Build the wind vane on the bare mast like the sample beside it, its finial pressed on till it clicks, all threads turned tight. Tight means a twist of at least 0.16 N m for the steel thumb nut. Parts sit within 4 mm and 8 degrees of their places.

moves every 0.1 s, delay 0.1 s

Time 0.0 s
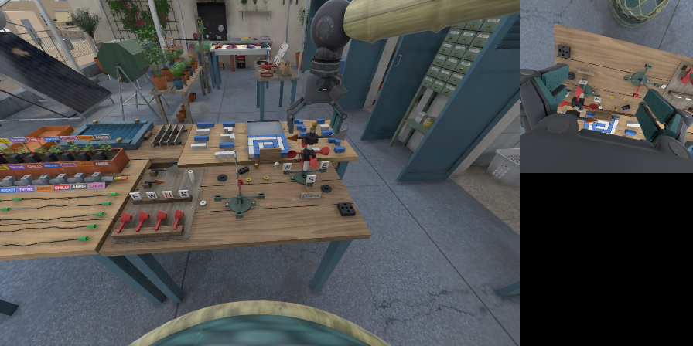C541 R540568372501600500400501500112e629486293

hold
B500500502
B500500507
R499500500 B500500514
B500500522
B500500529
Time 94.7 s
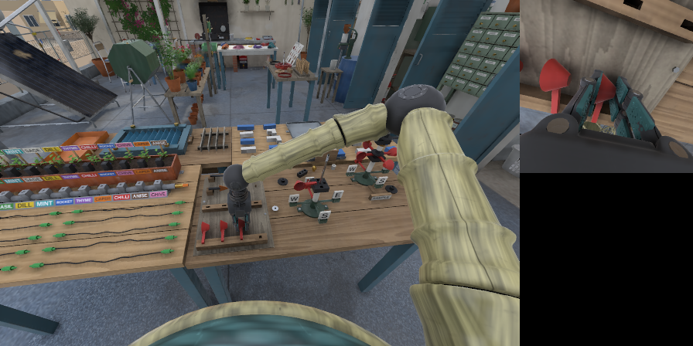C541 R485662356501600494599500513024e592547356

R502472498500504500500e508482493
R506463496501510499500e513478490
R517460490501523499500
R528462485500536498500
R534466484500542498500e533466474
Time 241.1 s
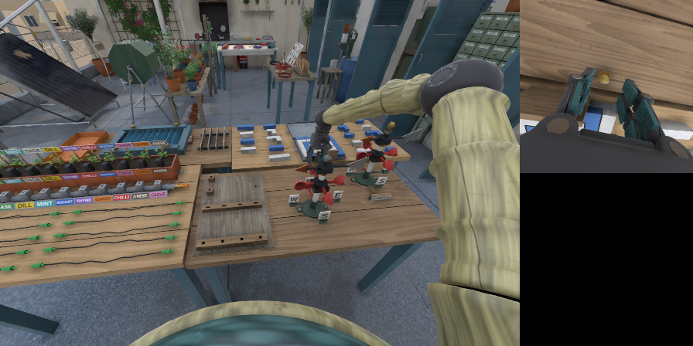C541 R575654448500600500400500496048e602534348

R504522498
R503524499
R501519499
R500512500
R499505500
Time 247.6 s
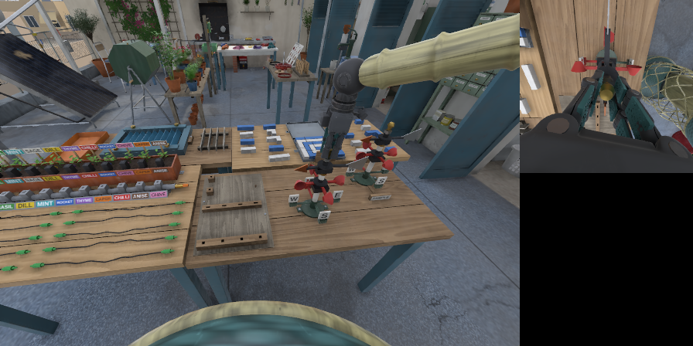C541 R562594383501600500487500401021e638496297

R498498501
hold
hold
R498498501500500500523
hold
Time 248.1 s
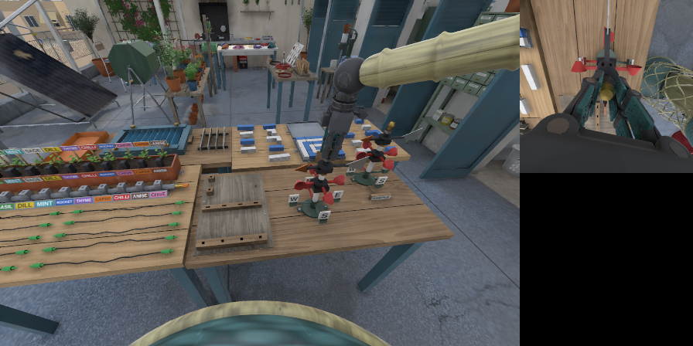C541 R562593383501600501487501401025e638496297

hold
hold
R500493500
R500480500
R499465494
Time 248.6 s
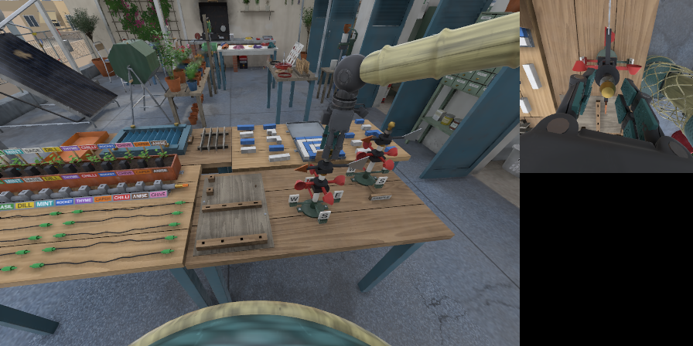C541 R562589383500600500487500401045e637495295

R499452484e505488477
R499452470500500500525e510489469
R499462456e514491463
R499475454e514495465
R499485465e514502477
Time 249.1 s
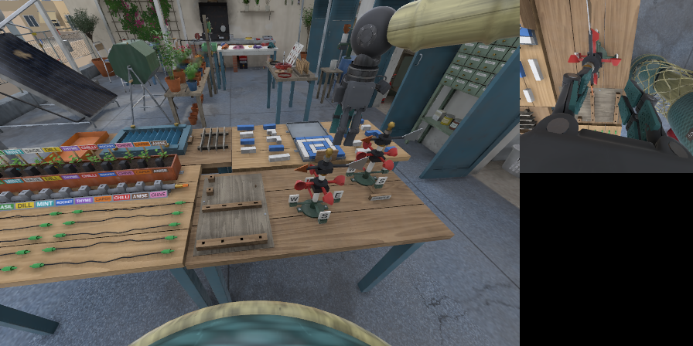C541 R561568366500600501487501401070e643489279

R499493479e512507490
R500498492e506505498
hold
hold
hold
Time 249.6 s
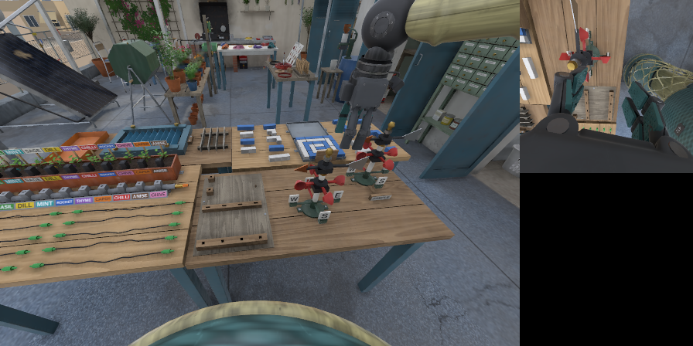C541 R561566360500600500487500401070e646491275

hold
hold
hold
hold
hold
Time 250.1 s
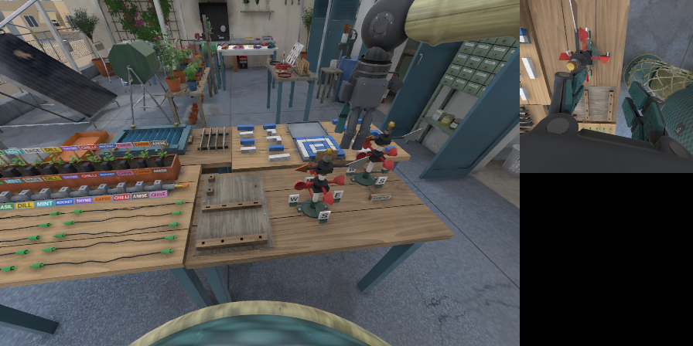C541 R561566360500600500487500401070e646491276

hold
hold
hold
hold
hold
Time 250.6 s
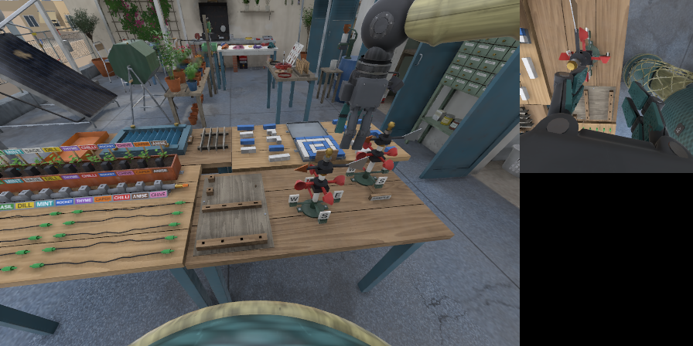C541 R561566360500600500487500401070e646491276

done
